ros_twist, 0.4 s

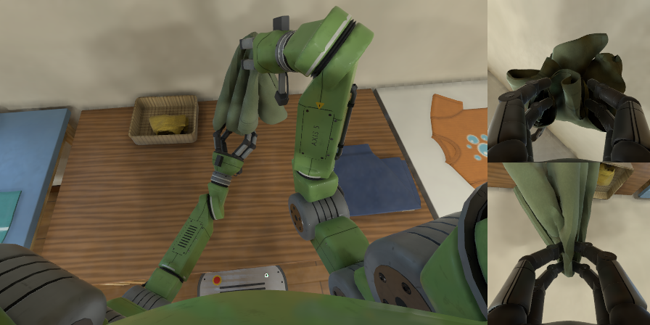R 544 -70 460, 77 28 -57, -24 96 14, 1, tips 18 -9 147, 18 7 146, -18 7 146, -18 -10 148. L 526 -30 224, 84 -39 39, 52 79 -32, 54, tips 18 35 146, 18 -35 147, -18 -35 147, -18 35 146. Base. Head -5 62. Camera 97 -6 803, 47 -4 -88, -9 -100 0

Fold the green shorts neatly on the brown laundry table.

right_twist: {linear: {x: 0.000, y: 0.000, z: 0.000}, angular: {x: 0.00, y: 0.00, z: 0.00}}
right_gripper: {position: 0.000}
right_thumb: {thumb_x: 0.000, thumb_y: 0.000, thumb_z: 0.000}
right_index: {index_x: 0.000, index_y: 0.000, index_z: 0.000}
right_middle: {middle_x: 0.000, middle_y: 0.000, middle_z: 0.000}
right_ring: {ring_x: 0.000, ring_y: 0.000, ring_z: 0.000}
left_twist: {linear: {x: 0.014, y: -0.002, z: 0.006}, angular: {x: 0.00, y: 0.00, z: 0.00}}
left_gripper: {position: 0.054}
left_thumb: {thumb_x: 0.000, thumb_y: 0.000, thumb_z: 0.000}
left_index: {index_x: 0.000, index_y: 0.000, index_z: 0.000}
left_middle: {middle_x: 0.000, middle_y: 0.000, middle_z: 0.000}
left_ring: {ring_x: 0.000, ring_y: 0.000, ring_z: 0.000}
cmd_vel: {linear: {x: 0.000, y: 0.000}, angular: {z: 0.000}}
head: {pan: 0.00, tilt: 0.00}
